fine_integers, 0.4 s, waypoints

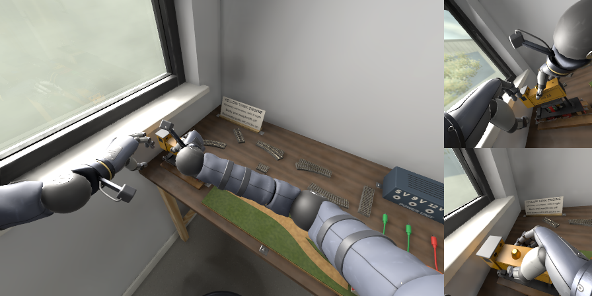R 599 152 149, 43 64 -64, 83 -56 0, 41, tips 15 14 124, 21 70 126, 4 70 125, -13 70 122, -27 70 109. L 498 228 203, 55 -14 -82, -80 20 -57, 43, tips 15 -18 125, 24 -76 125, 6 -75 125, -10 -40 66, -22 -39 60. Base. Camera 131 1 609, 70 0 -72, 0 -100 0
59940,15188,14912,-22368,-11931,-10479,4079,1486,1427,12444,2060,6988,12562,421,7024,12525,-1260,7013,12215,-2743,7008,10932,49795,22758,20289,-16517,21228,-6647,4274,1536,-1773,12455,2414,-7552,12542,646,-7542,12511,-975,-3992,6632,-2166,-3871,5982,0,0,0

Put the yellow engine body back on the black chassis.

59961,15055,10600,-22352,-11943,-10438,2584,1406,3626,12045,2017,5895,12319,441,6390,12335,-1239,6657,12134,-2729,6954,10924,49782,22703,20315,-16515,21229,-6639,4284,1543,-1778,12456,2412,-7557,12540,643,-7547,12507,-983,-3983,6606,-2148,-3873,5991,-11,0,0
